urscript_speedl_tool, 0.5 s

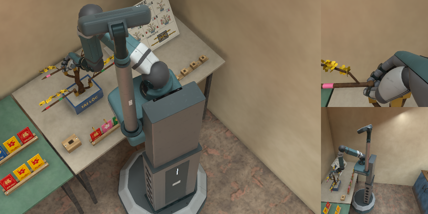R -486 1870 1246, -67 72 -18, -26 -1 97, 8, tips 17 35 124, 21 58 126, 4 59 125. Base. Camera 2172, 0 88 48, 100 1 0

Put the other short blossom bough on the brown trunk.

speedl(in_tool([0.000, 0.001, -0.007, 0.00, 0.00, 0.00]), a=5)
rq_move(222)
set_thumb([-0.001, -0.033, 0.008])
set_index([0.003, 0.024, 0.006])
set_middle([-0.001, 0.015, 0.002])
set_base([0.000, 0.000, 0.000])
